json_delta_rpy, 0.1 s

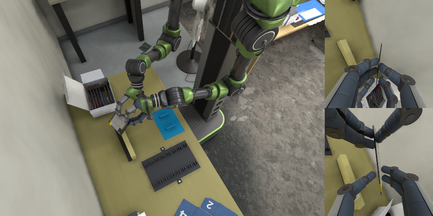R 589 57 1032, 86 35 -37, 50 -42 76, 11, tips 0 -15 145, 12 14 146, -12 13 147. L 584 123 1073, 81 -7 -58, 50 -42 75, 0, tips 0 6 145, 12 -7 147, -12 -7 146. Base. Camera 673 537 1963, -25 -38 -89, -84 55 0

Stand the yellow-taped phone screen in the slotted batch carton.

{"right": {"grip": 0.03, "thumb": {"thumb_x": 0.0, "thumb_y": 1.5, "thumb_z": 0.0}, "index": {"index_x": 0.0, "index_y": -1.4, "index_z": 0.0}, "middle": {"middle_x": 0.0, "middle_y": -1.8, "middle_z": 0.0}}}
